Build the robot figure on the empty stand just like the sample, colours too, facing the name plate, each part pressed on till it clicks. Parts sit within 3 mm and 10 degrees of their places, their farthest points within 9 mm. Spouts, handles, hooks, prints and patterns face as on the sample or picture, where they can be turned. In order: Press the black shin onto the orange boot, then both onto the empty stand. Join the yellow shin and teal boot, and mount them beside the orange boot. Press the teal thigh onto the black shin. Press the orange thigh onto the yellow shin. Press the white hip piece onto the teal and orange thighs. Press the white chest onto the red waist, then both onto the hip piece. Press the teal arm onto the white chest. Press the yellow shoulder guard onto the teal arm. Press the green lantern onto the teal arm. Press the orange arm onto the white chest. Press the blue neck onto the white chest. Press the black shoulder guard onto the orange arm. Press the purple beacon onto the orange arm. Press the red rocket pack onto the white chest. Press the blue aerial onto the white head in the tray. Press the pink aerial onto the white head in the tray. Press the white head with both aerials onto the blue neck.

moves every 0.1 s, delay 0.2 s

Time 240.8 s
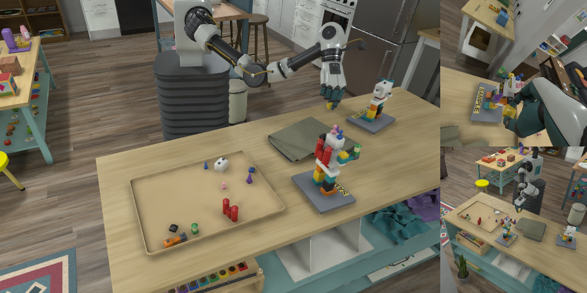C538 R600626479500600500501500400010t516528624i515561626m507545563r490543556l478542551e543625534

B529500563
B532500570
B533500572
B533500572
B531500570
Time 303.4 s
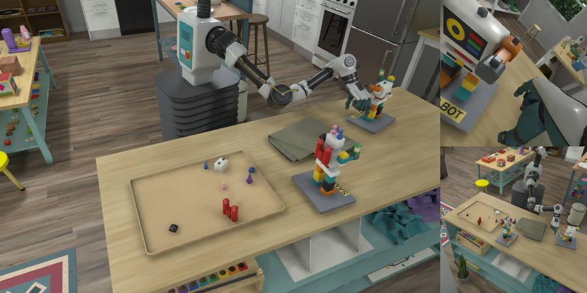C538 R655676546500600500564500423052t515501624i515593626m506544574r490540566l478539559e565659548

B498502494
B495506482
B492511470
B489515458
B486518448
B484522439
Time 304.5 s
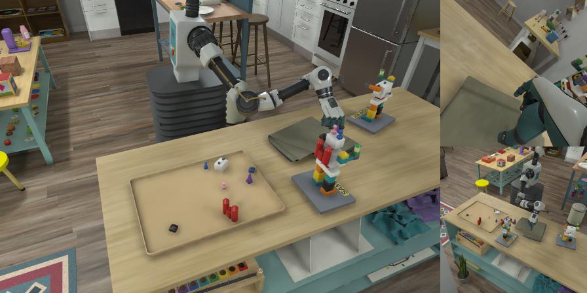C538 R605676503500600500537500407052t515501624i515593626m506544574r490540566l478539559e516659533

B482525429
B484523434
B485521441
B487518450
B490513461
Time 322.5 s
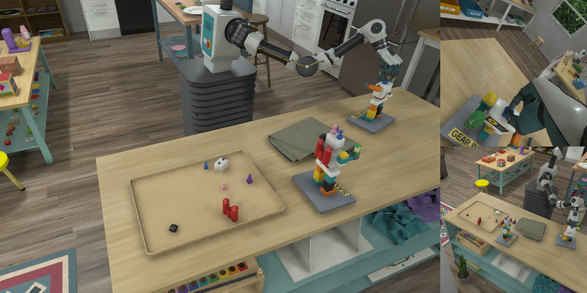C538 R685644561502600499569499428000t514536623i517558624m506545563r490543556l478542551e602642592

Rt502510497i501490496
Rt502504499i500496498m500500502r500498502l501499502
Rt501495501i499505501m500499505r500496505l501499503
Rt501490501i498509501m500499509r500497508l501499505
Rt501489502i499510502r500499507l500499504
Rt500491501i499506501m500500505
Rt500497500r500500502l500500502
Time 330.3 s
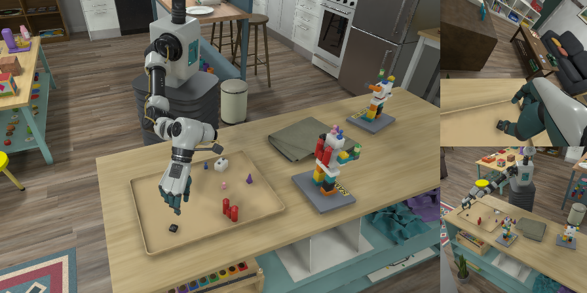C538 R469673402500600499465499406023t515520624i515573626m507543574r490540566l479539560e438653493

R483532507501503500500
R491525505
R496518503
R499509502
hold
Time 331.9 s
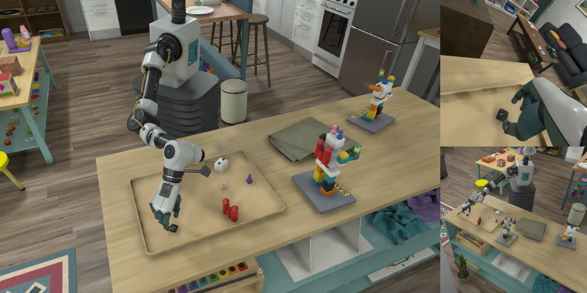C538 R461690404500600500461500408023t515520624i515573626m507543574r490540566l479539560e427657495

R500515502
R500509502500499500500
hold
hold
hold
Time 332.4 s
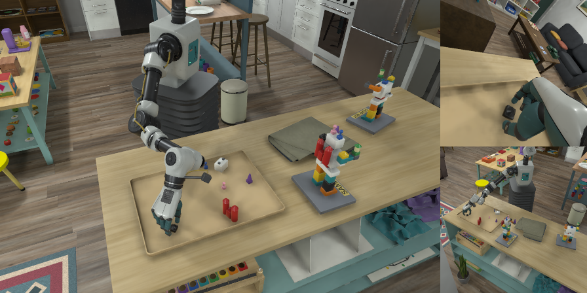C538 R461697405500600500463500407023t515520624i515573626m507543574r490540566l479539560e427660497

Rt500505500i500494500
R499498501
Rt500505500i500494500
Rt500504500i500493500
Rt500504500i500494500
Rt500504500i500493500
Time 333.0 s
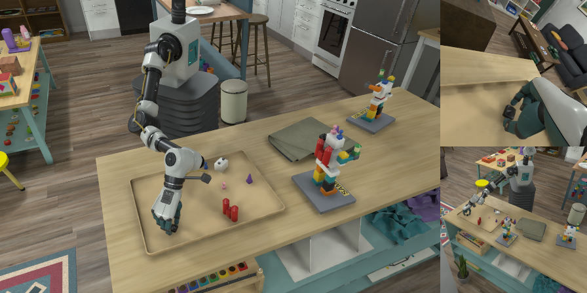C538 R461697405500600500463500407015t515525624i515568626m507543574r490540566l479539560e427660497

Rt500501500i500497499
Rt500505499i501493498
Rt501511497i502488496m500500497r500500497l500500498
Rt501515495i502485495l501500497
Rm500500497r500500497
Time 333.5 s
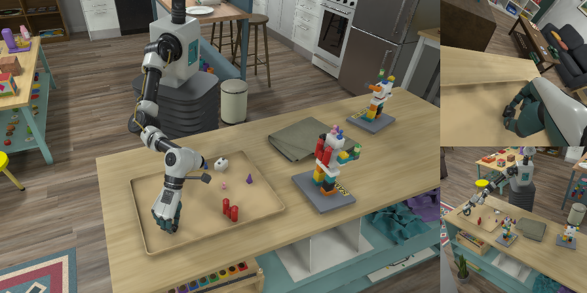C538 R461697405500600500463500407011t515527625i515562626m507543574r490540566l479539560e427660497

Rt501515496m500500497r500500497l501501497
Ri502485495m500500497r500500497
Rm500500497r500500497l500500498
Rm500500497r500500497l500500498
hold
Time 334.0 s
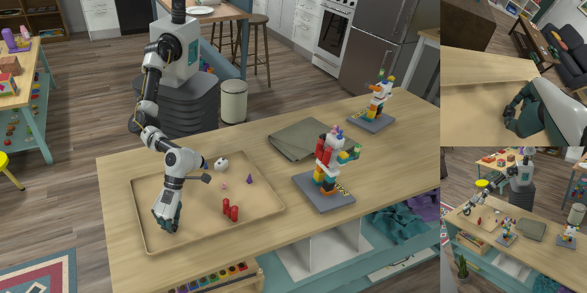C538 R461697405500600500463500407010t515528624i515562625m507544568r490540560l479540555e427660497

Rm500500497r500501497l500501498
hold
Rm500500497l500501498
R500496502
R500490502m500501498r499501499l500501499
R500481502
R503471502
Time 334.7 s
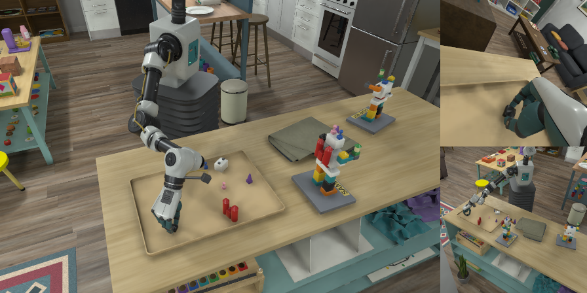C538 R461697405500600500463500407010t515528624i515562625m507544564r491541557l478541551e427659497

R509465504500499500500t502515496r500502499
R524466508501498500500
R538471512501496500500
R547475515501495499500
R547474515501495499500
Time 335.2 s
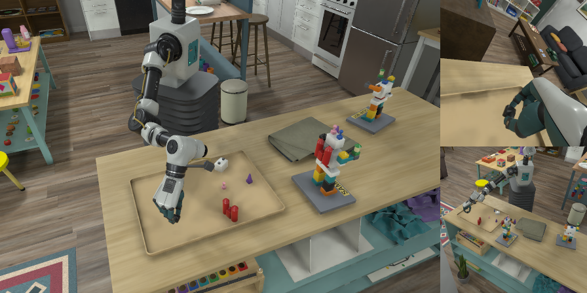C538 R468683406500600500465500407010t515528624i515562625m507545563r490543556l478542551e435657495

R546472516501495499500
R544470517501495500500
R542469519501495500500
R540467519501495500500
R538465520500494500500
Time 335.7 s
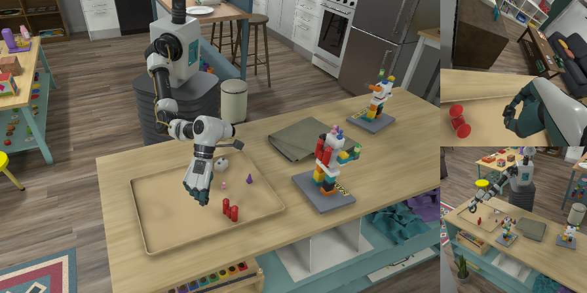C538 R491670414501600502473502404010t515528624i515562625m507545563r490543556l478542551e459656497

R536463521500494500500
R535461522499495499500
R533460523499495499500
R531459523499495500500
R529458524499495500500
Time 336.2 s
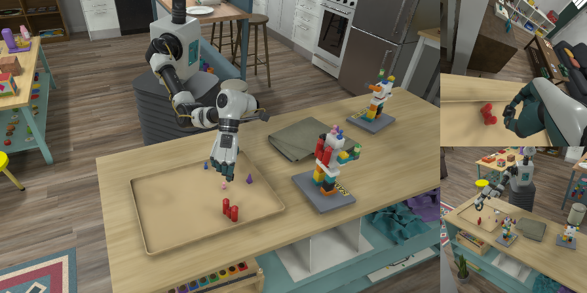C538 R511652423501600502482502402010t515528624i515562625m507545563r490543556l478542551e477648502

R525460524499495500500
R521463523499495500500
R518464522499496501500
R516466520499496500500
R510478514
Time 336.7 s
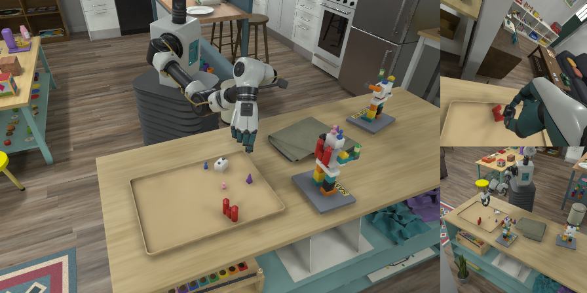C538 R524634434501600500491500400010t515528624i515562625m507545563r490543556l478542551e491636507

R504490506
hold
hold
hold
hold
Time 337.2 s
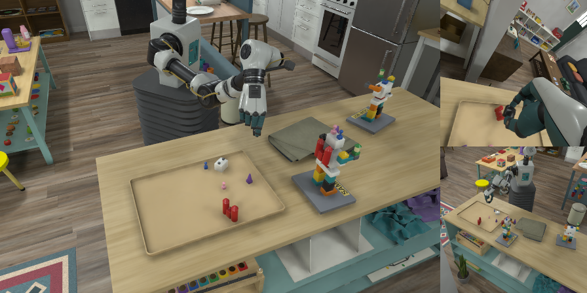C538 R528626438501600500493500400010t515528624i515562625m507545563r490543556l478542551e494633509

R499499502
hold
hold
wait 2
B503502506
B507506518
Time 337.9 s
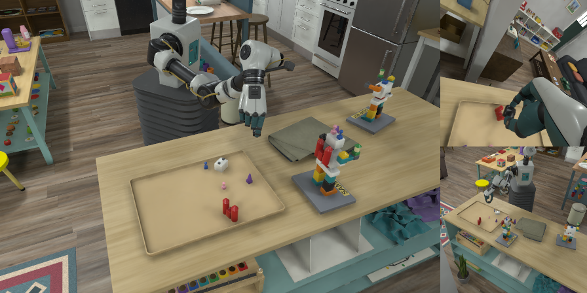C538 R528627438501600500493500400010t515528624i515562625m507545563r490543556l478542551e494633509

B512512531
B517516542
R502498504499500501500 B522520552
B524523561
B527527569
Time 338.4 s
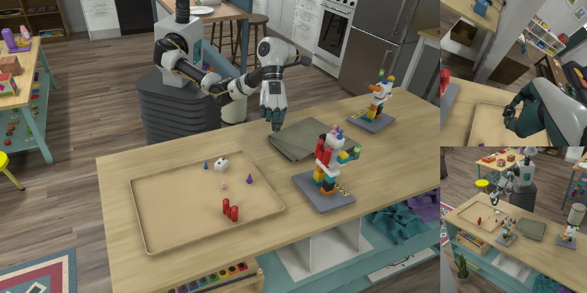C538 R558627452501600500506500400010t515528624i515562625m507545563r490543556l478542551e516633518

B528528572
B529529575
B529529576
B529529575
B527527570
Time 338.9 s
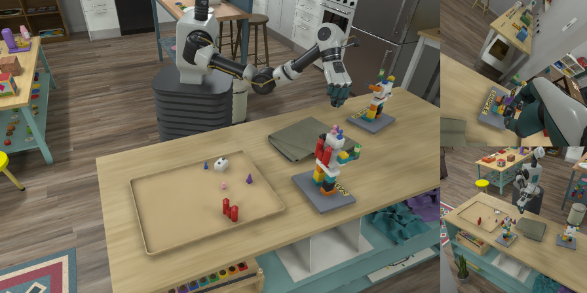C538 R612627490500600499530499405010t515528624i515562625m507545563r490543556l478542551e559633548

B525525565
B522521556
B519517547
B514513535
B509509523
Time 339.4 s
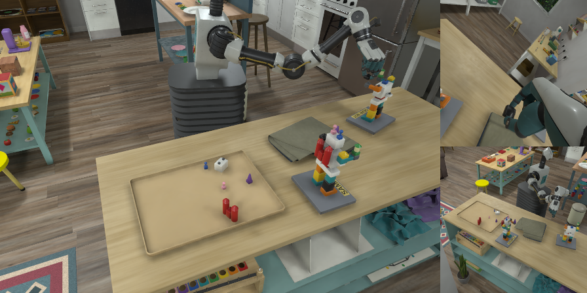C538 R654627540500600499552499415010t515528624i515562625m507545563r490543556l478542551e587633580

R498498500 B504504511
hold
hold
hold
hold
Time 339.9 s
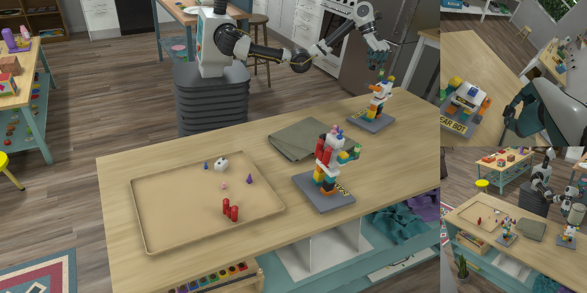C538 R662627553501600500557499418010t515528624i515562625m507545563r490543556l478542551e592633587

hold
hold
hold
hold
R505501500
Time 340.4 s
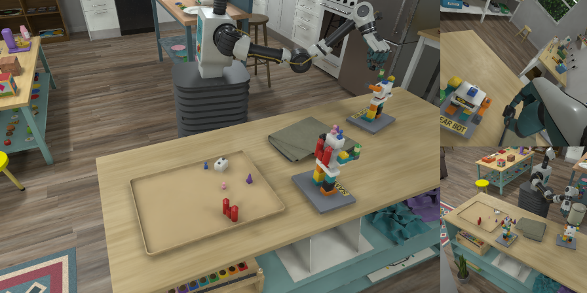C538 R663627554501600499557499418010t515528624i515562625m507545563r490543556l478542551e592633587

R514504500
R522509500500499500500
R525513500
R522519500
R516522500500499499500
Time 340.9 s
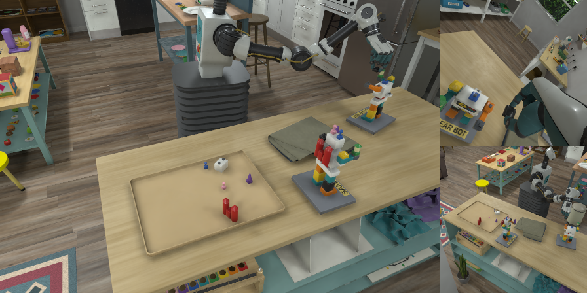C538 R671631553500600500558500419010t515528624i515562625m507545563r490543556l478542551e593629588

R507521501
R501516501
R498507501
R498501501
hold
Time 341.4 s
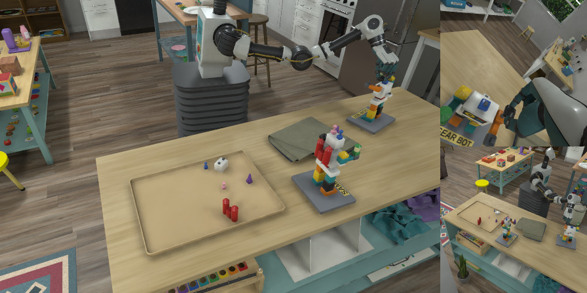C538 R675640553501600500559499419010t515528624i515562625m507545563r490543556l478542551e592632588

hold
R498501502500500501500
R497504502
R497504502
R498502501
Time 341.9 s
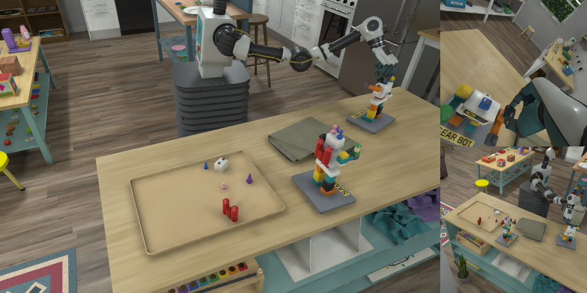C538 R675641553500600500559500419010t515528624i515562625m507545563r490543556l478542551e592632589

R498502500
R498503500
R498504501
R499503501
R499503501
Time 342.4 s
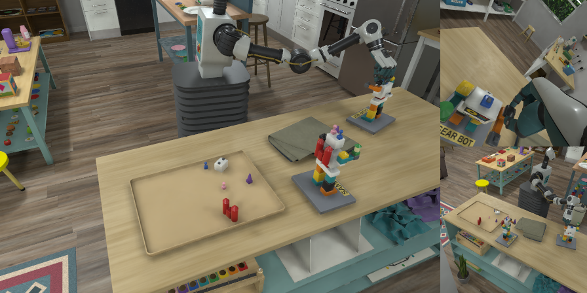C538 R675644553500600500559500419010t515528624i515562625m507545563r490543556l478542551e592635588

R499503501
R498502501
hold
hold
hold
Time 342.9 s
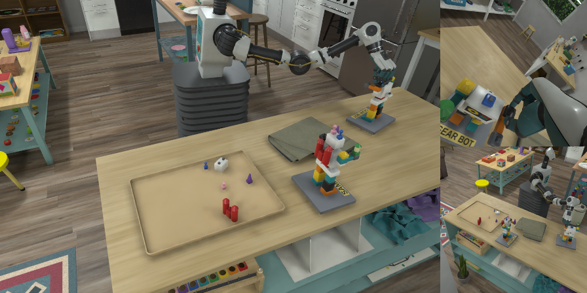C538 R675646553500600500559500419010t515528624i515562625m507545563r490543556l478542551e591636588

Rt500507498i501493498
Rt500499500i500499500
Rt500498500i500502500
Rt500496500i500504500
Ri500504500
hold
Rt500501500i500503500m500499505r500499502l500499503
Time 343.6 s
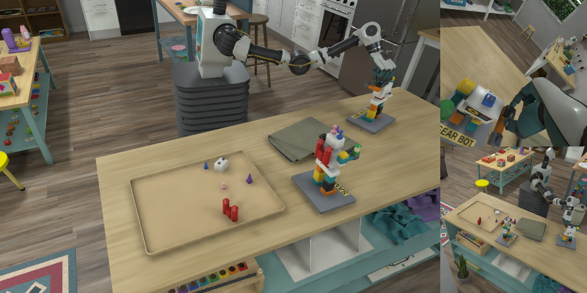C538 R675646553500600500559500419016t515524624i515566626m507545563r490543556l478542551e591636588

Rt500501500m500499506r500498506
Rm499500506r500498504l501498506
Rm499500506r500497504
R499496501m499500505r500498504l500500503
R499493501m500499504l500500502
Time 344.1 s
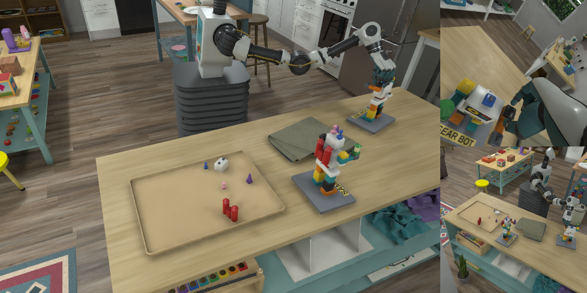C538 R675646553500600500559500419017t515525624i515569626m506544569r490541560l478540556e591636588

R498491501m500500502l500500502
R497492502r500500502
Rm500501501r500501501
R498496502r500501501
Rm500500501r500501501
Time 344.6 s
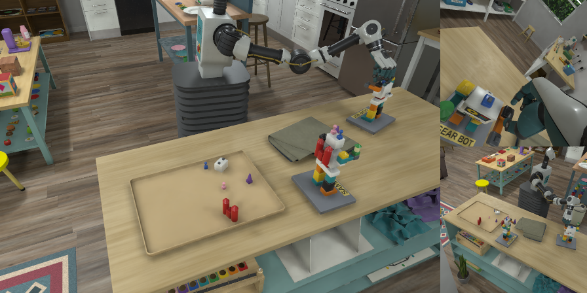C538 R675644553500600500559500419016t515525624i515569626m506543573r490539565l478539559e592635588

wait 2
Rt500504501i500494500
R498498500499501500500
Rt500505500i500494500
R499498501t500506500i500496500
Rt500510497i501490497m500500499r500500499
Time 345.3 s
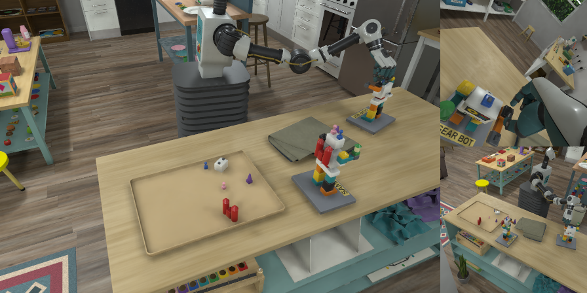C538 R675643553500600499558499419011t515528625i515564626m506543574r490540566l478539559e592634589

Rt500503500i500498500m500501500r500500501
Rm500501500
R498499501i500501500r500500501
R498503501t501506498i501494498m500500498r500500498l501500499
R498507501t501508498i501492498m500500497r500500497l501500498
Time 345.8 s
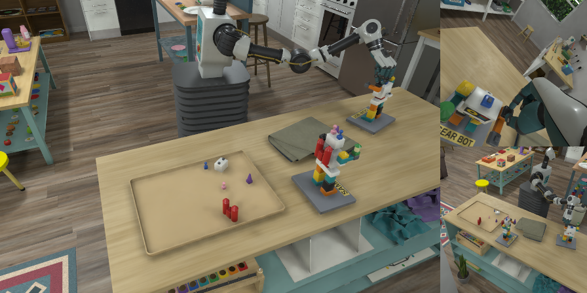C538 R675643553500600499558499418004t515533624i516560626m506544574r490540566l478539559e592634589

R498509501
R499513501m500500497r500500497l500500498
R499514501m500500497r500500497l500500498
R500515501t500503499i500496499m500500497l500500498
R500515501t500502499i500497499m500500497r500501498l500501498
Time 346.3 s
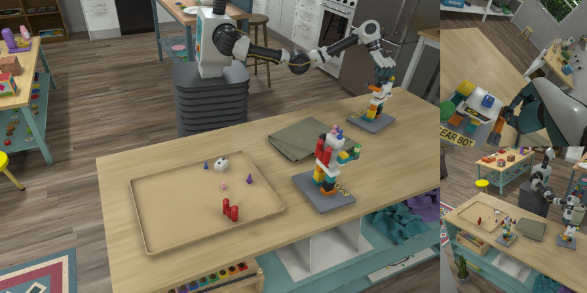C538 R674644553502600498558498418001t515535624i516558625m506544570r490540562l479540556e591636589

Rt500501500i500498499
Rt500501500m500499500l500501500
Ri500499500m500499502r500500501l500499501
Rt501504499i501495499
R499512502t501505499i501494499m500500499r499501499l500500499
R499508502m500500497
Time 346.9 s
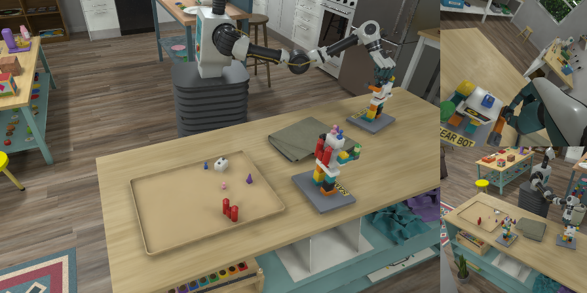C538 R674644553502600498558498418001t515535623i516558625m506544569r490541561l478540555e591636588

R500504502t500505499r500501498
R500501502t500503500i500496499l501500499
R499500502i500498499
R498500502t500502500m500500501r500500501l501500501
Ri500499500m500500502
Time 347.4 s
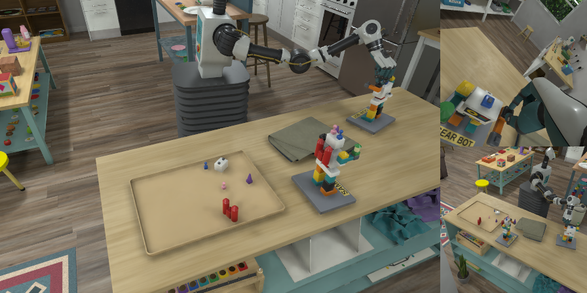C538 R675644553500600499558499418001t515534624i516558625m507544567r490542559l479540554e592634589

R498500501t500501500i500499500m500500503r500499502l500499502
Rm500500503r500499502l500499502
R498500501r500499502
Ri500499500m500500502r500500502l500500502
Rt500500499l500500501
Rt500500499i500499500m500500499r500500499l500500499
Rt500499500i500501500m500500499l500500499
Rt500497501i500504500
Rt500495501i499506500
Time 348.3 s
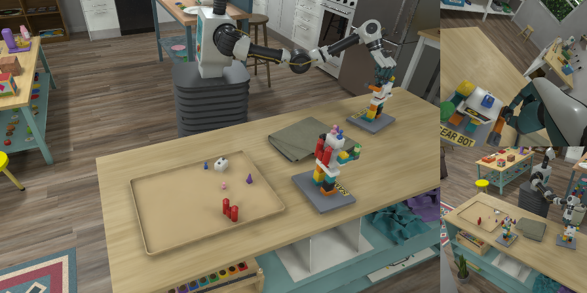C538 R675644553500600499558499418003t515533624i516558626m507544570r490541562l478539556e592635589

Rt500492500i499510500m500500502r500500502l500500502
Rt500494500i499510500
Rt500497500
Ri500501500m499500502r500500502l501500502
Ri500498500
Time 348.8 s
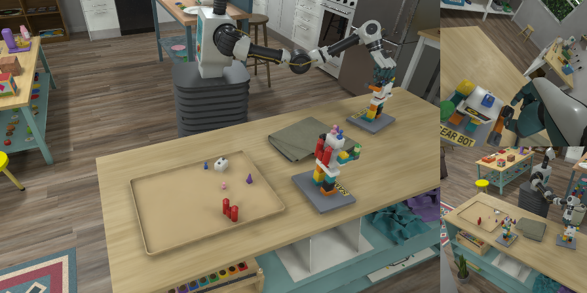C538 R675644553500600499558499419016t515526625i515569625m507544572r491540564l478539558e592635589

Rm500500502r500500502
hold
R498496501
R499488501
R499478501
R499465501
R499455501
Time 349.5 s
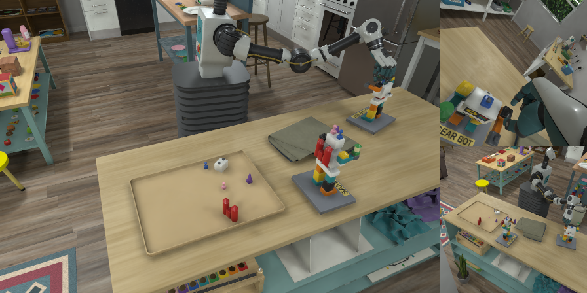C538 R675640553500600499558499419015t515526625i515568625m507543574r491540566l479539559e592632589

R499444501500500499500
R499447499500500498500
R499474487502500496500
R500510475505500496500
R500538468506500496500
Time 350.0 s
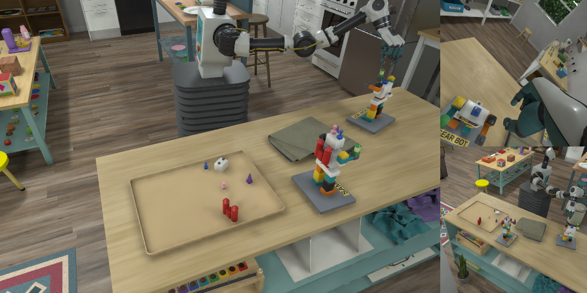C538 R675619552502600500558499419015t515526625i515568625m507543574r491540566l479539559e594613590

R497547468505499495500
R492549471504499495500
R487549472503498496500
R483548474502496496500
R478549477500494496500
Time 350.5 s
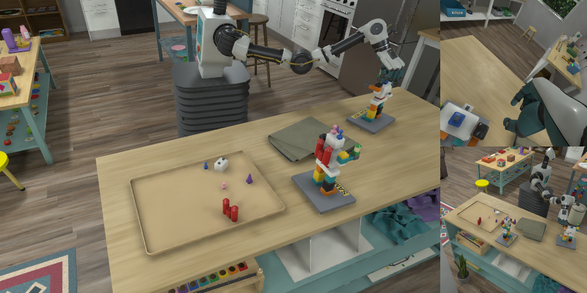C538 R674642536509599508559501419015t515526625i515568625m507543574r491540566l479539559e589635575

R473547482499492497500
R468545489499489498500
R466540499499486500500
R465535508499485502500
R468528514499486503500
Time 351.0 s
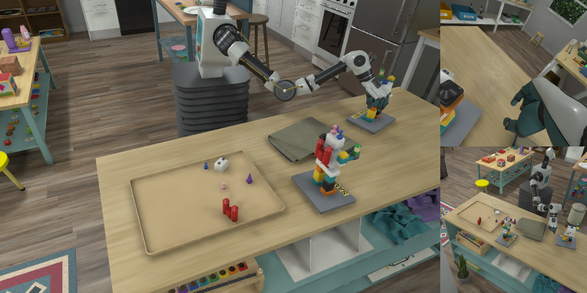C538 R661666528512599509571498430015t515526625i515568625m507543574r491540566l479539559e568659555

R473523515499488503500
R484513510500492502500
R493504505
hold
hold
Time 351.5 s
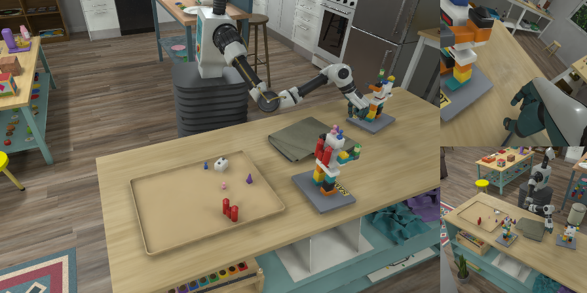C538 R650676534507599510582500443015t515526625i515568625m507543574r491540566l479539559e553664544

hold
hold
R499498500
R500498499
hold
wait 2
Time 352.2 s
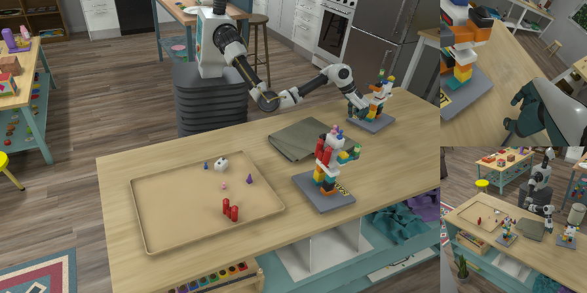C538 R650676533507599510582500443015t515526625i515568625m507543574r491540566l479539559e553664544

B498500497
B492499487
B482498472
B473497457
B466497446
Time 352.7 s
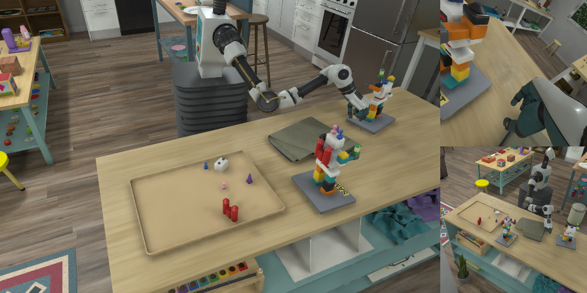C538 R643677526507599509580500440015t515526625i515568625m507543574r491540566l479539559e546664540

B460497437
B456497431
B455497428
B456497428
B458497432
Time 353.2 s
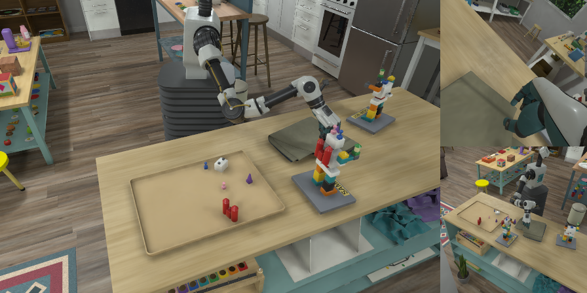C538 R596676493509599508565500424015t515526625i515568625m507543574r491540566l479539559e499664526

B461498438
B467498448
B476498461
B484498474
B493499488
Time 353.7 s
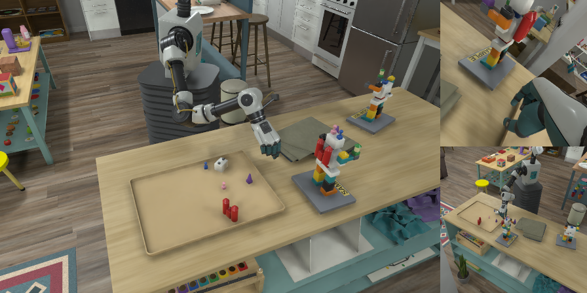C538 R539676469511599506546500411015t515526625i515568625m507543574r491540566l479539559e457664524

hold
hold
hold
hold
hold
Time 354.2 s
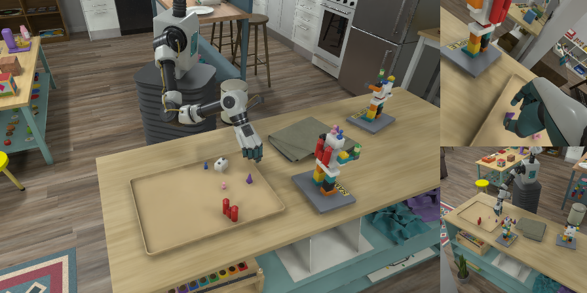C538 R532676466511599505543500410015t515526625i515568625m507543574r491540566l479539559e453664524

R495499495500497499500t500496499i500504500
R493503488501494499500
R489510481501492498500t500497500i500503500
R488515480501492497500
R491517487
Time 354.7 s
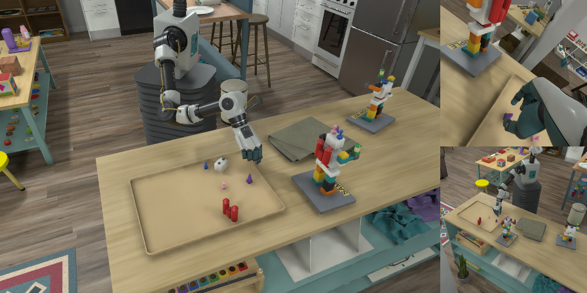C538 R530677463511599507548500412019t515523624i515571625m507544574r491540566l479539559e447660521

R496515496
R499509501
hold
R499499501
hold
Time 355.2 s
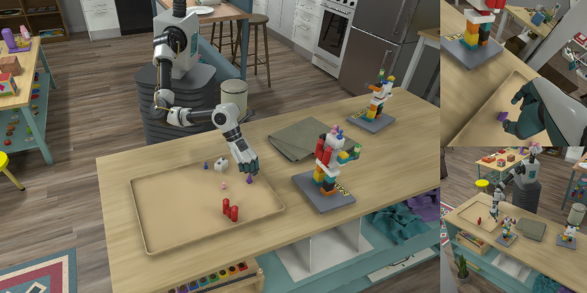C538 R527685458513599508553500415020t515522625i515571625m507544574r491540566l479539559e443660520

hold
hold
hold
R500497502
hold
R500498502
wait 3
R500504501
R500512501
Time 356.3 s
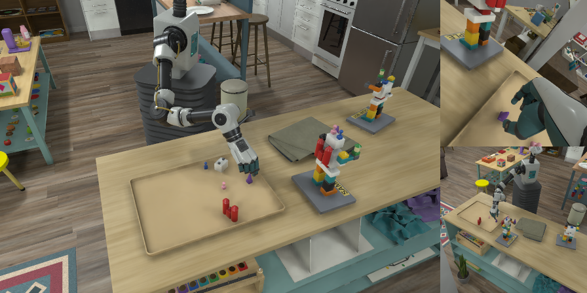C538 R527685458513599508553500415020t515522625i515571625m507544574r491540566l479539559e443660520

R500520501
R500523501500499499500
R500520502
R499515502
R499507502
